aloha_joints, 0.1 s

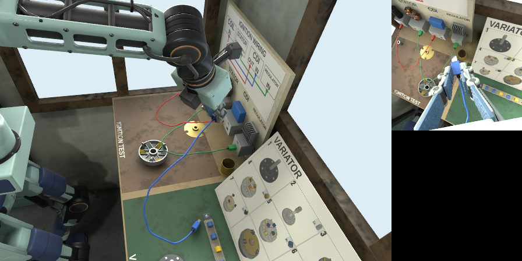R joints 66 34 63 83 -10 59 -46, 607 -138 361, 40 29 -87, 58 -81 0, 17. Torso joints 363. Base. Camera 399 -579 796, 24 65 -72, 96 -26 9
[1.161, 0.600, 1.108, 1.446, -0.167, 1.031, -0.799, 0.12, 0.363, 0.000, 0.000, 0.000]

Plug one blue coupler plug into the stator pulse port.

[1.087, 0.541, 1.101, 1.521, -0.167, 0.936, -0.645, 0.00, 0.363, 0.000, 0.000, 0.000]
